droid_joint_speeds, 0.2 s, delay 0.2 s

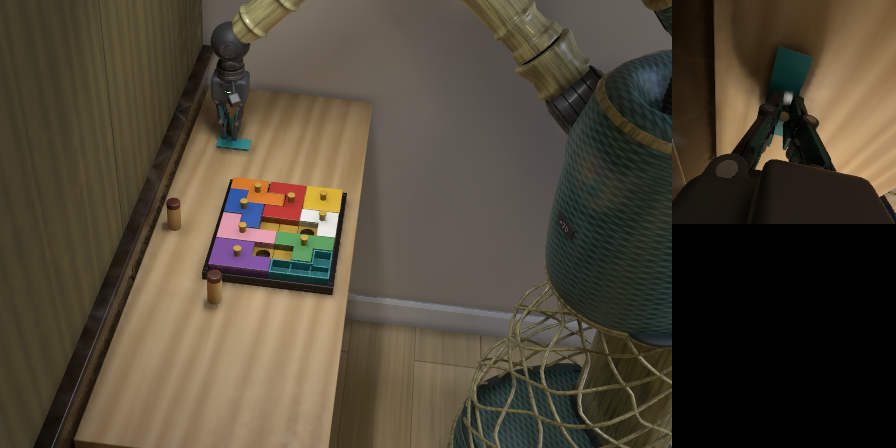R joints 138 32 -15 89 -18 -43 92, 715 -637 29, 0 0 -100, -93 38 0, 11. Torso joints 541. Camera 1086 1117 1291, -27 -71 -65, -95 29 7

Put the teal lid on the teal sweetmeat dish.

[0.24, -0.11, 0.01, 0.20, -0.05, -0.07, -0.16, 1.00, -0.001]
